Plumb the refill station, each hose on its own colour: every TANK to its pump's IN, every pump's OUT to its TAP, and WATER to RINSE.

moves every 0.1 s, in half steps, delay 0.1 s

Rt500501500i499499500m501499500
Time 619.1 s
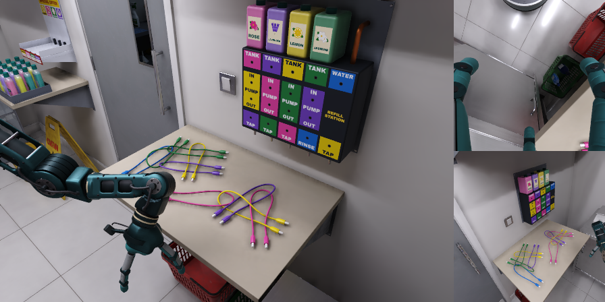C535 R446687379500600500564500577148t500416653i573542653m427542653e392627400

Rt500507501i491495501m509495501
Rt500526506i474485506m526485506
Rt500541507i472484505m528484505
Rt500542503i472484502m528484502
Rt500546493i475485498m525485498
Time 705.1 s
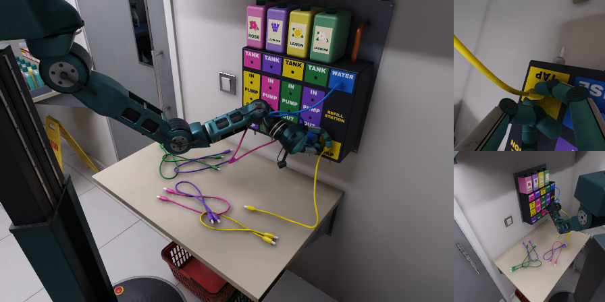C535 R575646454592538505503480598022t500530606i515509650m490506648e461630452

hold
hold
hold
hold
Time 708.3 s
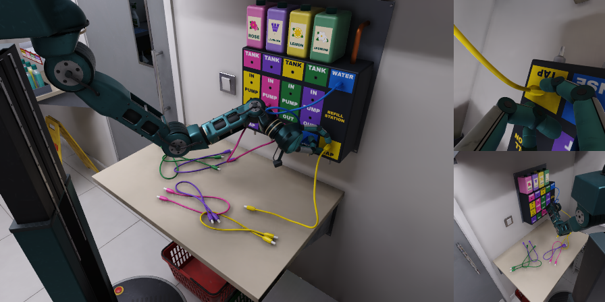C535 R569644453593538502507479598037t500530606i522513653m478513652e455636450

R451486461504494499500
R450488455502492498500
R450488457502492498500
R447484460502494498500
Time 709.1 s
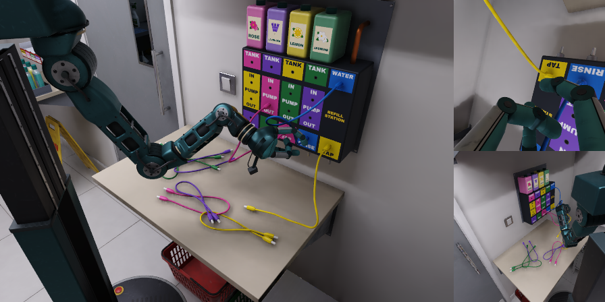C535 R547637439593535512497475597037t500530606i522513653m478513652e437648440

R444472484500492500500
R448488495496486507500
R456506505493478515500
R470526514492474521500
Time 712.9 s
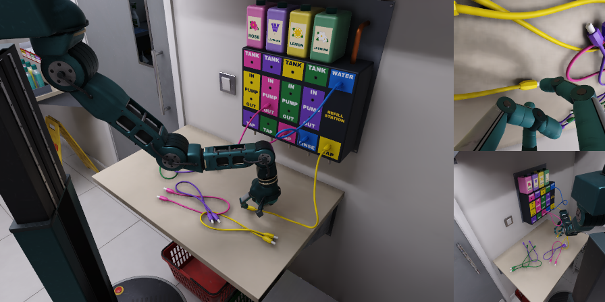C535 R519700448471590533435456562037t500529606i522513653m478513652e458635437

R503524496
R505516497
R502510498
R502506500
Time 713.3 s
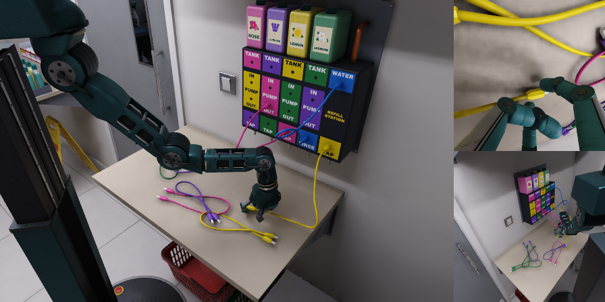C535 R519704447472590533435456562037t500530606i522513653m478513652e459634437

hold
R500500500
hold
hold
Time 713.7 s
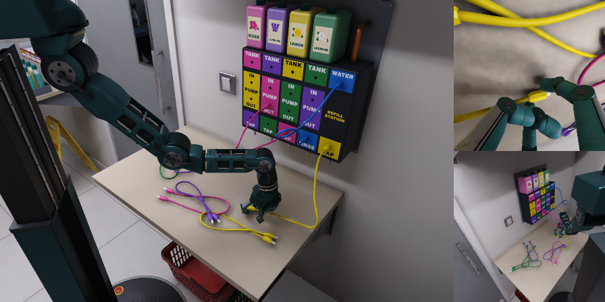C535 R519705447472590533435457562037t500530606i522513653m478513652e459634437

hold
hold
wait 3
Ri492495500m509495500
Ri480488492m520489493
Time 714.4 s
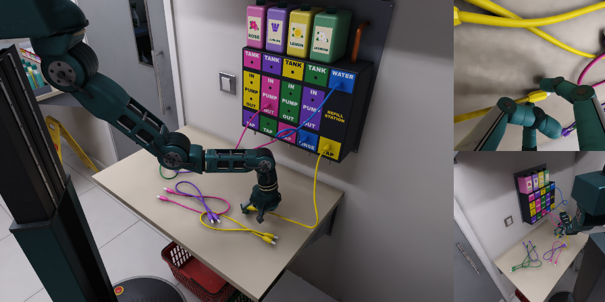C535 R519705447472590533435457562035t500529606i521512653m479512652e459634437

Ri478487488m522487489
Ri478487484m522487484
Ri478487484m522487484
Rm522487484
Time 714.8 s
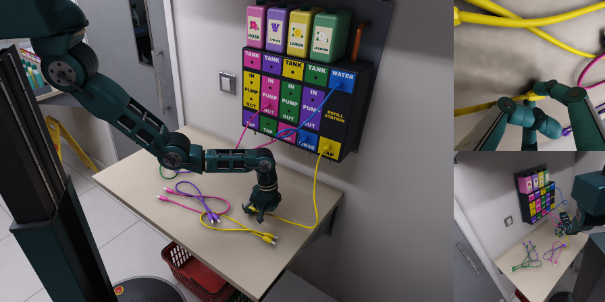C535 R519705447472590533435457562023t500530606i513508650m487507650e459634437

hold
hold
Ri478487484
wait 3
R498484498
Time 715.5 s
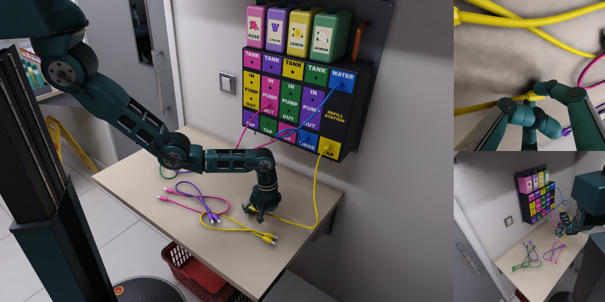C535 R519705447472590533435457562023t500530606i513508650m487507650e459634437

R495472495503502496500
R480470488505504485500
R459478481510506473500
R432484482509510465500
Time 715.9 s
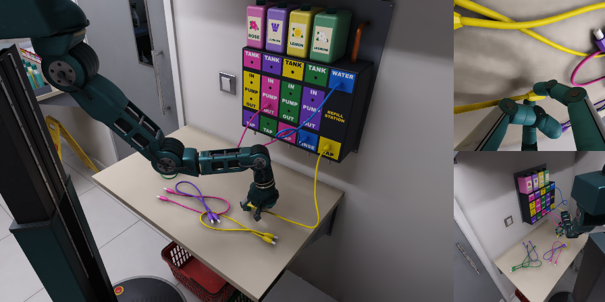C535 R516700445482591537432461563023t500530606i513508650m487507650e448642435

R417488489510512461500
R403482506506516460500
R396466527504522460500
R404454549500528461500
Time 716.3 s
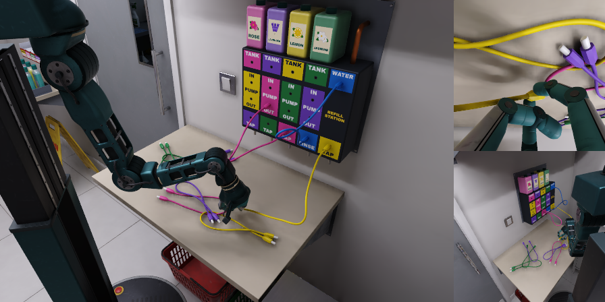C535 R498695446512590541431477569023t500530606i513508650m487507650e415654435

R433448568497536465500
R469440581495542464500
R504426587499544457500
R525412587503540447500
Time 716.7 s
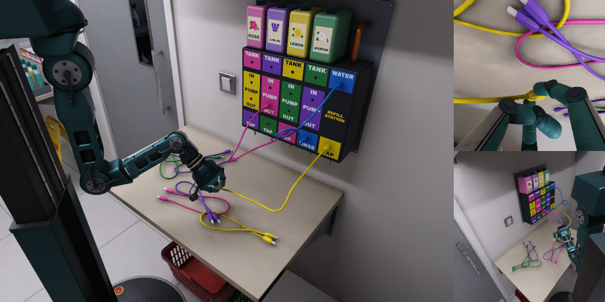C535 R491683461546583530450496586023t500529606i513508650m487507650e398655433

R534398583512534441500
R534392583517528438500
R536394583519522437500
R540396582520520435500
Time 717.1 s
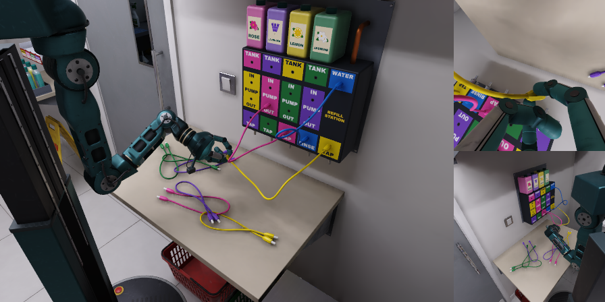C535 R499661478582553523470505595023t500530606i513508650m487507650e404655436

R542396574518522434500
R538396561512526431500
R525404536505528429500
R512418523498526432500
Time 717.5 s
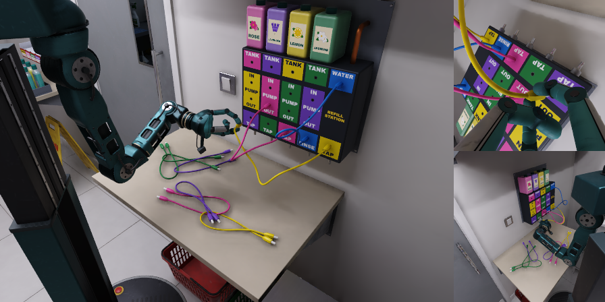C535 R506639490599507510490506599023t500530606i513508650m487507650e412653448

R508436530494518443500
R510456541492510460500
R515478536496504479500
R515492526
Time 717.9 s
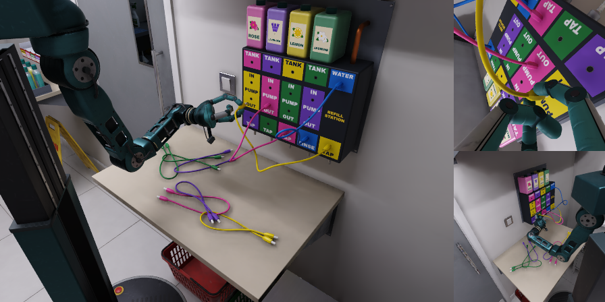C535 R508628496597477501501511599023t500530606i514508650m488507649e418650458

hold
hold
hold
hold
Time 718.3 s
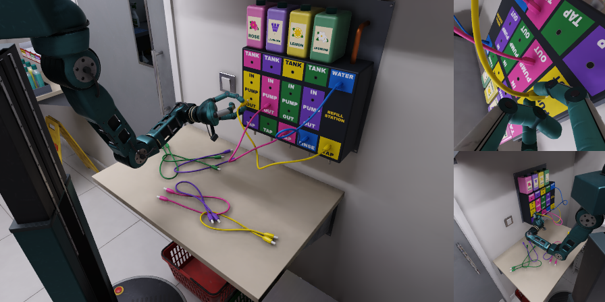C535 R509628498597476501501511599023t500530606i514508650m488507649e418650459

hold
R502500500498500500500
hold
R500500500
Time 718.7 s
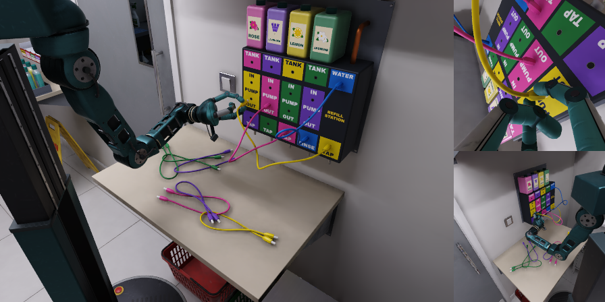C535 R510628498597476502501512599023t500529606i514508650m488507649e419650459

hold
R501498504500504502500
R505496513494510507500
R510496520492512509500
R510498519495508505500
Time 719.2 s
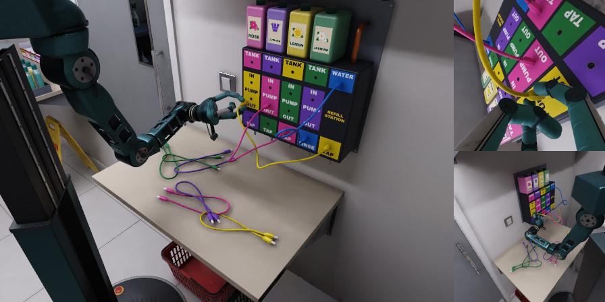C535 R510627498598478499504513599023t500530606i514508650m488507649e420649461

R511500515
R510500510
R507500508
R506500509
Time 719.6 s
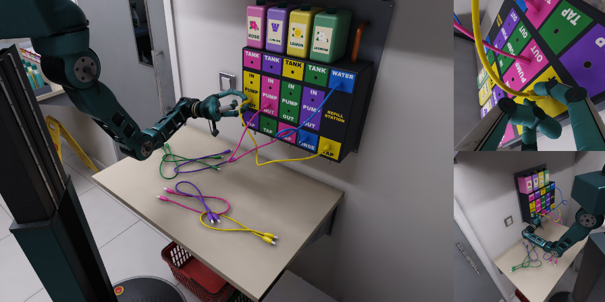C535 R512627502598480496508515599023t500529606i514508651m488507649e423647466

R506500509
hold
hold
R511500517497498504500
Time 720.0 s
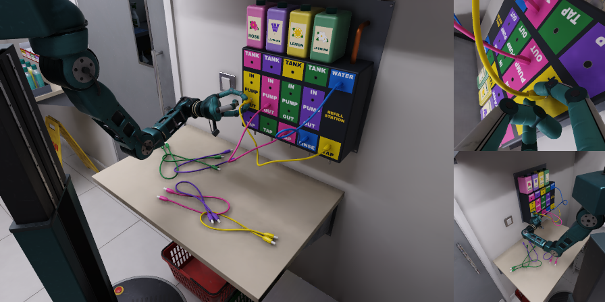C535 R512627502598480495508515599023t500530606i514508650m488507649e423646466

R517502524495496505500
R521502527495496503500
R520502529495496503500
R522502531
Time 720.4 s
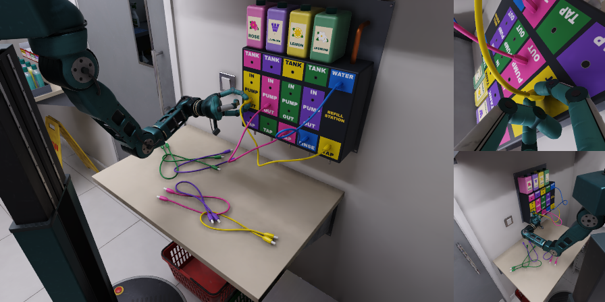C535 R514627503598482496507518598023t500530606i515509650m489506648e424645468

R522504533
R522504533495496503500
R520502531493494505500
R517502526492496507500
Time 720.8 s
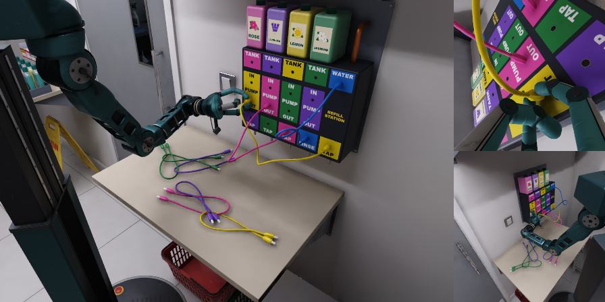C535 R514627504599483496507520598022t500529606i515509650m490506647e424645469

R515502526495496505500
R508504518505498497500
R500506508513500488500
R497506504510500490500
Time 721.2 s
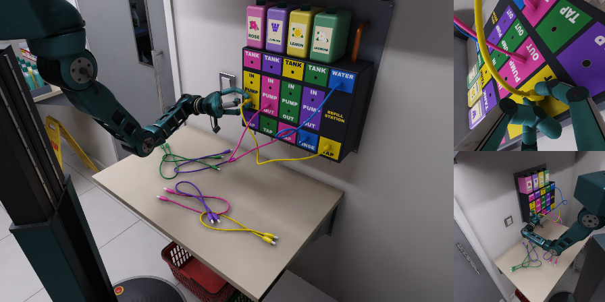C535 R514627504599483497506519598023t500530606i515509650m489506648e424645468

R495502497505500495500
hold
hold
hold
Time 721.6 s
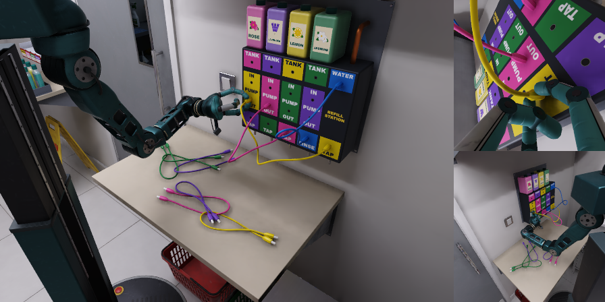C535 R514627504598480496507516599023t500529606i515508650m489507649e424646468

R496500499
Ri494496495m504498495
Ri512507498m489506498
Ri511506497
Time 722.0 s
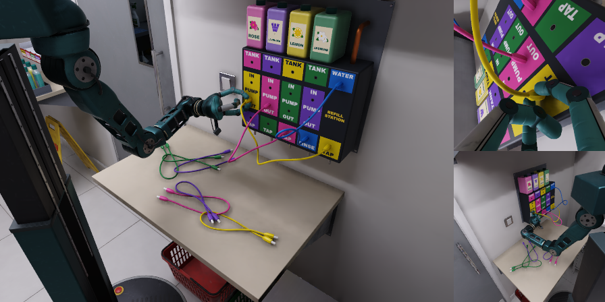C535 R514627504598480496507516599026t500530606i517510649m486508647e424646468

Ri511506497m489506497
Ri505503502m491505502
Ri499499504m497502505
Ri496498504m502499505
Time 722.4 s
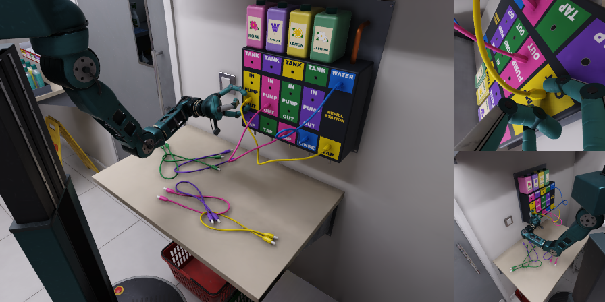C535 R513627504598480496507515599043t500530606i526515650m474515648e423646467

R500500500i496498503m503498504
hold
hold
hold
R485502505
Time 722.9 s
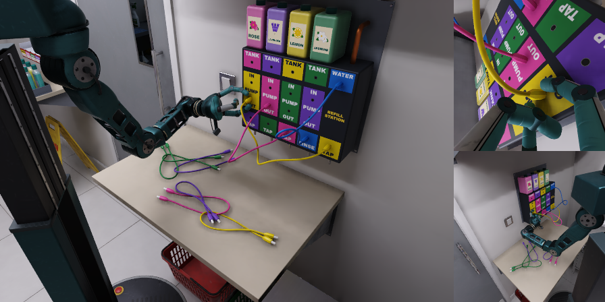C535 R513627504598480496507515599038t500530606i523513652m477513652e423646467

R465504511
R429504518502498500500
R401508522507496506500
R396534529523488517500
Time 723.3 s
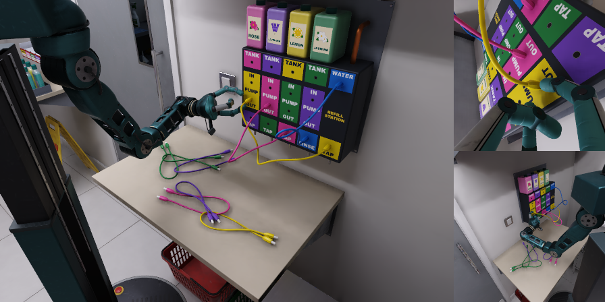C535 R503628506598481497506515599038t500529606i523513653m477513652e418648466

R411566534540482531500
R444598541551480541500
R474618548555484548500
R494624550558492553500
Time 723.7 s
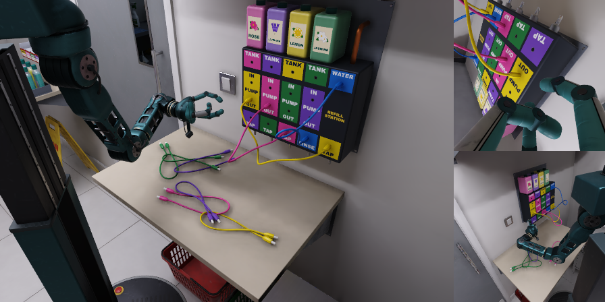C535 R488644514600503506494486599038t500530606i523513652m477513652e412649465

R503620554557500557500
R511610553554508563500
R519598553552514564500
R522588552550516566500
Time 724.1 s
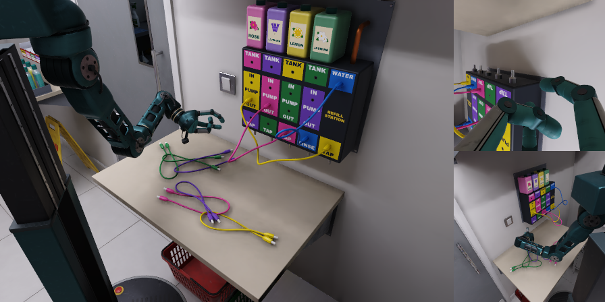C535 R488668525592538512510449585038t500530606i523513653m478513652e417645472

R519584547548516565500
R512580539546518565500
R505578534544518562500
R502564527540518553500
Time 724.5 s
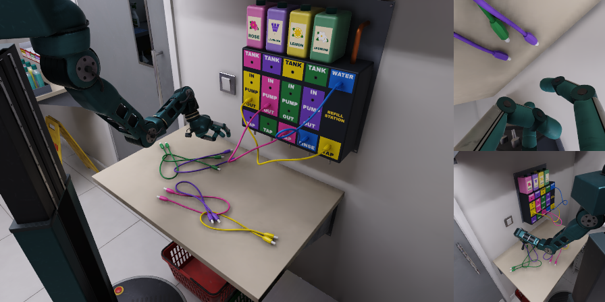C535 R491687534570569519547436562038t500529606i523513653m478513652e428640477

R500548520532514543500
R501532513522510529500
R500520508514506519500
hold
